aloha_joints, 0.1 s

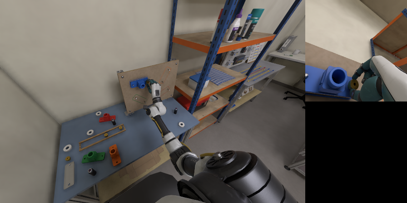R joints 18 11 84 35 25 -7, 643 -337 1145, 100 -1 0, 0 -31 95, 9, tips 10 30 124, 19 64 126, 7 44 74, -10 41 65, -21 40 59. Torso joints 434. Base. Head -30 42. Camera 66 -46 1544, 64 -37 -67, -50 -87 0
[0.322, 0.200, 1.474, 0.618, 0.435, -0.128, 0.10, 0.010, 0.030, 0.124, 0.019, 0.064, 0.126, 0.007, 0.044, 0.074, -0.010, 0.041, 0.065, -0.021, 0.040, 0.059, 0.434, 0.000, 0.000, 0.000, -0.521, 0.732]

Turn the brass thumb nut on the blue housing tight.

[0.321, 0.200, 1.476, 0.620, 0.434, -0.130, 0.00, 0.017, 0.036, 0.122, 0.016, 0.058, 0.124, 0.007, 0.044, 0.073, -0.010, 0.041, 0.065, -0.021, 0.040, 0.060, 0.434, 0.000, 0.000, 0.000, -0.520, 0.732]
